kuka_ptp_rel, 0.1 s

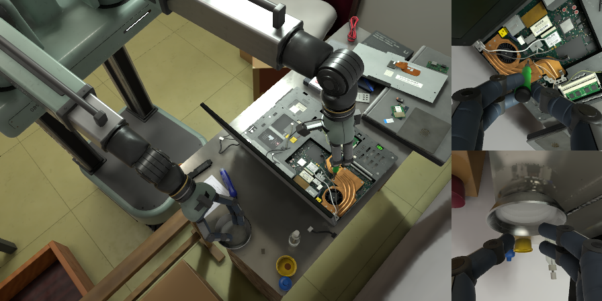R joints -3 70 70 9 -25 -102, 681 -124 45, 70 10 -71, -15 99 -1, 26, tips 0 -22 146, 12 21 146, -12 21 147. L joints -3 89 274 0 -78 -44, 790 137 139, 19 -1 -98, -67 73 -14, 6, tips 0 11 145, 12 -11 146, -12 -13 147. Torso joints 636. Camera 864 -259 828, -36 32 -87, 78 62 -10

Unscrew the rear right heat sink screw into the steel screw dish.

R: GRIP(26.0)
L: PTP_REL {A1 -0.04, A2 -0.01, A3 -0.9, A4 -0.17, A5 0.06, A6 13.04}
L: GRIP(0.0)
